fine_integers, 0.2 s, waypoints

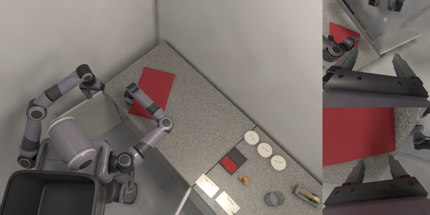R 493 -206 927, 5 17 -98, -97 26 0, 64. L 399 -61 1235, 0 0 -100, 0 100 0, 94. Camera -214 -472 2509, 39 4 -92, 6 -100 -1
49290,-20576,92730,-18176,23767,1632,6444,39880,-6125,123465,-11,31416,1,9400

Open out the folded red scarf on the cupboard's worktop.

48287,-20007,92736,-19170,23430,1748,6590,39884,-6127,123460,-11,31414,-3,9400
